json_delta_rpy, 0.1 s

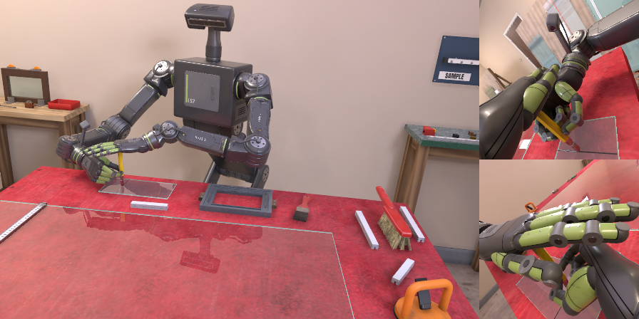R 516 -30 50, -61 69 -39, 74 67 2, 3, tips 17 33 106, 18 58 108, 6 46 62, -10 43 56, -22 42 51. L 530 -60 67, 34 -32 -88, -64 61 -47, 29, tips 56 -104 74, 26 -143 97, 5 -153 102, -18 -145 98, -40 -123 86. Base. Camera 1465 870 593, -84 -42 -35, -47 88 7

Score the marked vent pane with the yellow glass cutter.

{"right": {"grip": 0.00}}
